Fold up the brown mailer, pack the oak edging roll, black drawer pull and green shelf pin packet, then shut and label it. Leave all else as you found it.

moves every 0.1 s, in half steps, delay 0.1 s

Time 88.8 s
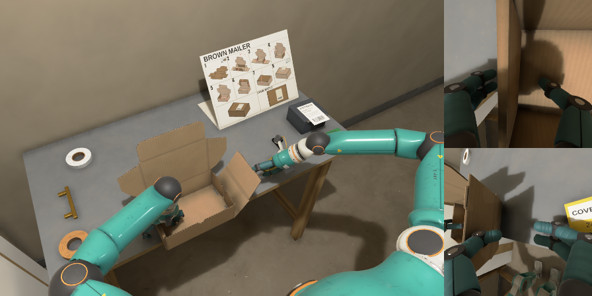C548 R526713418427569505561561551047t500467630i512531630m488532630e639656395 L453725373479597509585514550069t500543644i512457645m488457645e435653302

R439462484496500502500
R441464480502500498500
R441468476506502492500t500501500
R441472472508504490500
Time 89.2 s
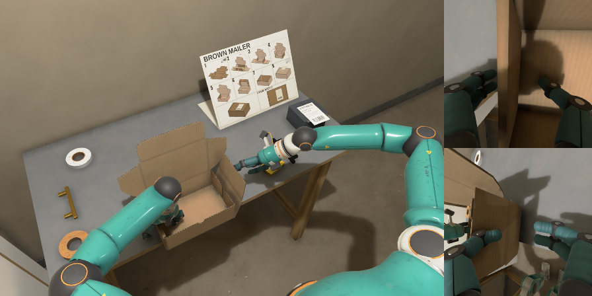C548 R513704413428570506562560551047t500467630i512531630m488532630e629654399 L453725373479597509585514550069t500543644i512457645m488457645e435653302

R443480472510506488500
R445488474512506484500
R449502476512504486500e432488510
R453520477510504490500t500499499e436496506
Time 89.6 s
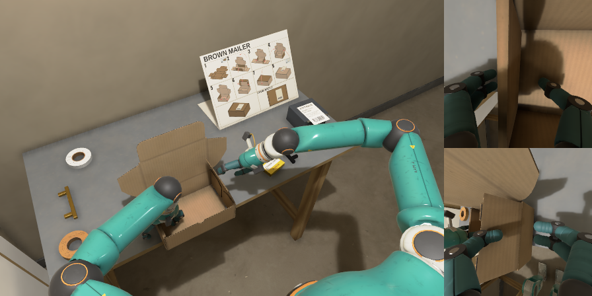C548 R502702407436575515569549553046t500468630i512531630m488532630e614651401 L453725373479597509585514550069t500543644i512457645m488457645e435653302

R463538483506504492500 Lt500511501
R472548489504502494500t500499500
R484558492504502492500
R492558498508504488500
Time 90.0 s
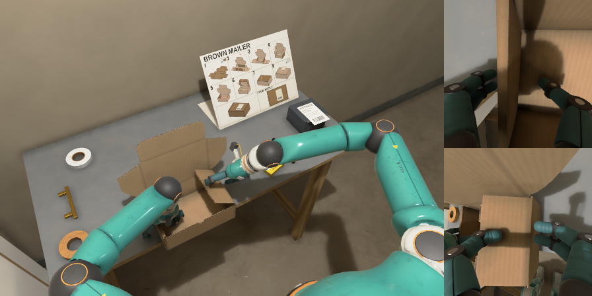C548 R496711403441578519573543553047t500467629i512531630m488532630e604654402 L453725373479597509585514550069t500543644i512457645m488457645e435653302

R500556502511506482500
R504550504515508478500
R510540506519510471500
R514536508521510467500
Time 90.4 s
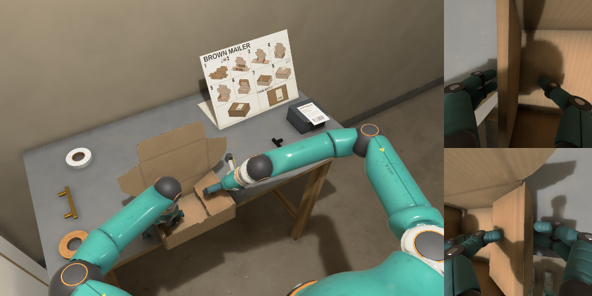C548 R497721404455584531582524553048t500466629i512531630m488532630e595657401 L453725373479597509585514550069t500543644i512457645m488457645e435653302

R514530510517508471500e450490492
R512522510513508478500
R506514508508504486500
Rt500502500
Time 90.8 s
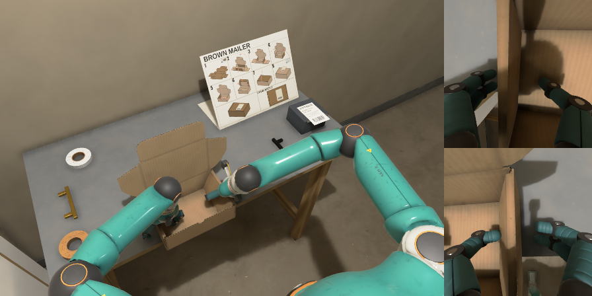C548 R500725405471586542586505550048t500466629i512531630m488532630e587655400 L453725373479597509585514550069t500543644i512457645m488457645e435653302

hold
Rt500502501
Rt500502501
Rt500502501 Lt500510500
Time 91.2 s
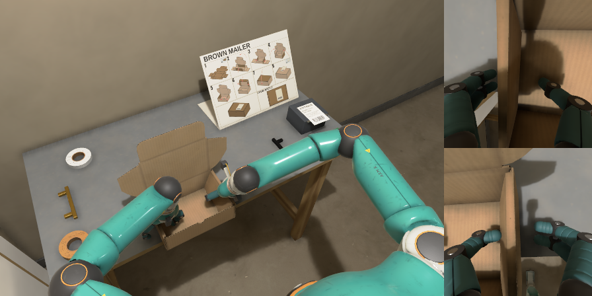C548 R500725405471586542586505550048t500467630i512531630m488532630e587655400 L453725373479597509585514550069t500543644i512457645m488457645e435653302

R500502502t500501501i500497500m500497500
R504504496496500498500t500500501i500495500m500495500 Lt500510501
R506506486490500496500t500499500i500495500
R507510478488500494500t500500499i500495500m500495500
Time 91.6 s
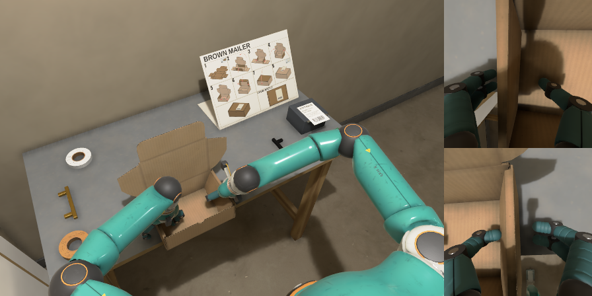C548 R501725403472588539587505550045t500466631i512527630m488528630e587655400 L453726373479597509585514550069t500543643i512457645m488457645e435654302

R509510474486500494500i500495500m500495500
R509514474488498496500i500495500m500495500
R509518478492498498500i500495500m500495500
R508518484496500500500i500495500m500495500
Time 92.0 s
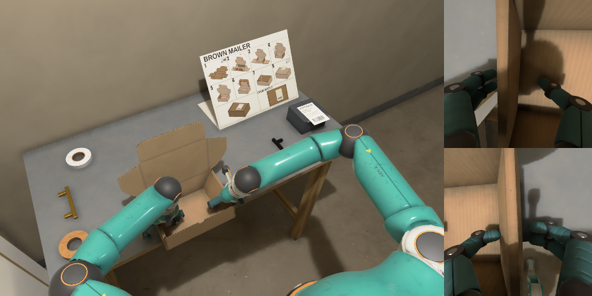C548 R503728398475591532586507550040t500465630i512522630m488523630e588656400 L453726373479597509585514550069t500543643i512457645m488457645e435653302

R504514492498500502500i500495500m500495500 Lt500510502
R502510498498498502500i500495500m500495500
R502506502498498502500i500495500m500495500
R502502502498500502500t500501500i500495500m500495500
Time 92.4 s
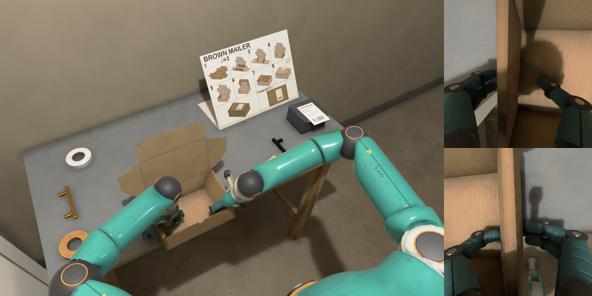C548 R504730396473592530586509550034t500465630i512516630m488516630e589658400 L453725373479597509585514550068t500542644i512457645m488457645e435653302

R500502504498500502500i500495500m500495500
R500502504t500501500i500495500m500495500
R502502504498500502500i500495500m500495500
Rt500500501i500499500m500501500
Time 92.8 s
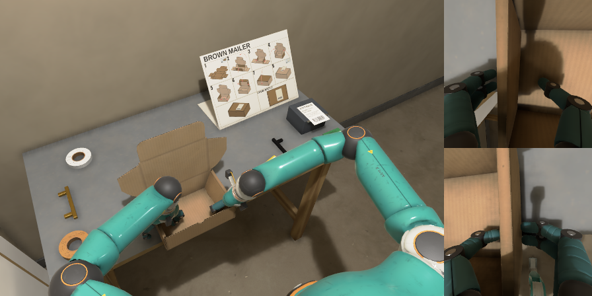C548 R504730396472591529586511550029t500465631i512511631m488511631e591658401 L453725373479597509585514550068t500542644i512457645m488457645e435653302

Rt500508499i500497498m500497498
Rt500515495i500493495m500493495
Rt500520491i500488492m500488492 L498524496t500511501
Rt500517493m500488493 L498520496
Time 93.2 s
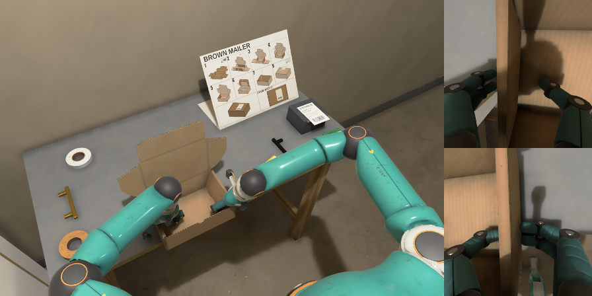C548 R504730396471591529586511550023t500470630i512510630m488510629e591658401 L453725373479597509585514550069t500543644i512457645m488457645e435653302

R500502502500500498500 L500510496
R498500502502500496500 L504482496
R498500500504500496500t500517492i500483493m500483493 L508452496
R500500500504500496500t500517492i500483493m500483493 L506438498t500498499
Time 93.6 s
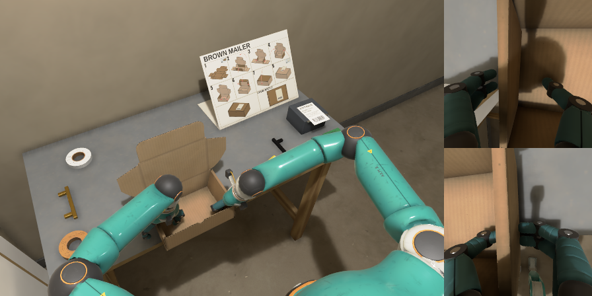C548 R504730396473592530586509550017t500474629i512507629m488508629e590658401 L454722372478597507585516550077t500551645i512457645m488457645e435653302

R500500500502502496500 L506452498t500493499
R500500500t500514494i500486494m500486495 L504474500t500493499e504480502
R500502500500500500500t500514494i500486493m500487494
Rt500515493m500486493 Lt500498500
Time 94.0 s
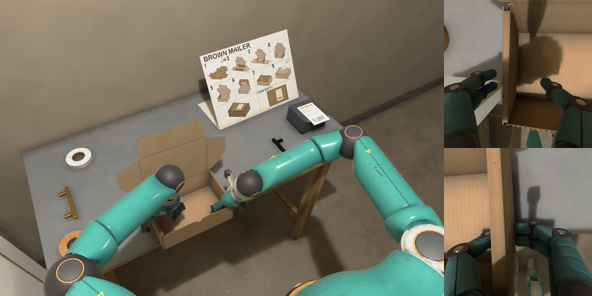C548 R505730396476592531587506549004t500479628i512500630m488500630e588657400 L454713372476597507585517550071t500545644i512457645m488457645e435646302

Rt500516492
L500498500t500496497i500504496m500503496
L502470498t500492492i500511486m500511486
L504438496t500489486
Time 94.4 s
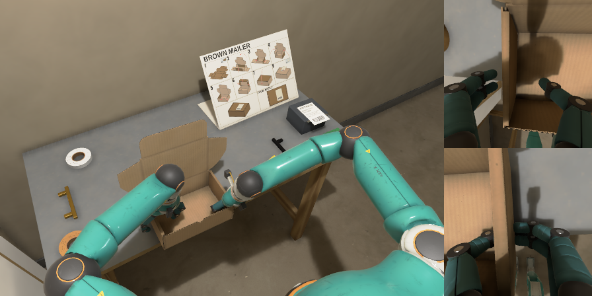C548 R505730396476592531587506550004t500479629i512500631m488500630e588657400 L455711371477597507585517550061t500541641i512463640m488463640e435645302

Ri500486490m500486490 L506412500504498496500t500489493i500501500m500502500
L512398506510496494500t500503501i500499498m500499498
L523398519522492487500t500503501i500501497m500501497
L535408535531486479500t500502497i500503494
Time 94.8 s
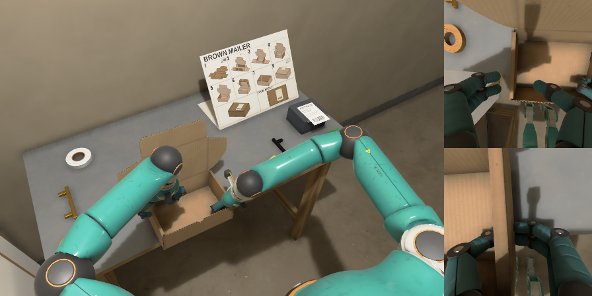C548 R505730396475592531587506550004t500479629i512500631m488500630e588657400 L458690373481597515584508554052t500536636i512467633m488467633e435637298

L546426549543482467500t500496495i500500499m500500499e493486478
L556440560553480458500t500491496i500506498m500505498e487500474
L560448564555480452500t500500499i500500499m500500499e483514477
L562450568554480446500t500500501i500501499m500501499
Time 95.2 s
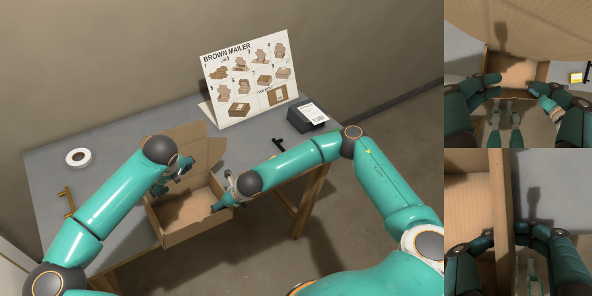C548 R505730396476592531587506550004t500479629i512500631m488500630e588657400 L468676385501590544574470560043t500530630i512470631m488470631e434636295

L564452570552482442500t500502499i500498500m500498500
L564458568548486440500
L560482564544492443500
L552516558538494445500
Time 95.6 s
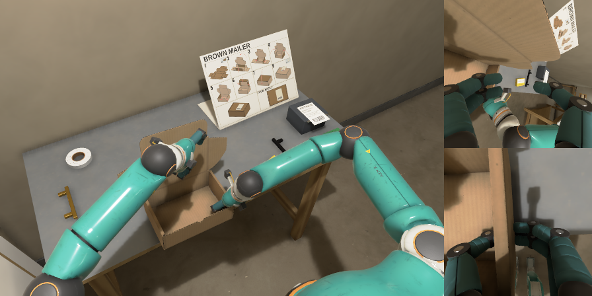C548 R505730396475592531587506550004t500479629i512500631m488500630e588657400 L484665402529557577539420545046t500532630i512469630m488469630e431646294

L539562545529496457500
L529598531521500471500
L525608521515500482500e508598506
Rt500515492i500486489m500486489 L525604519510500486500
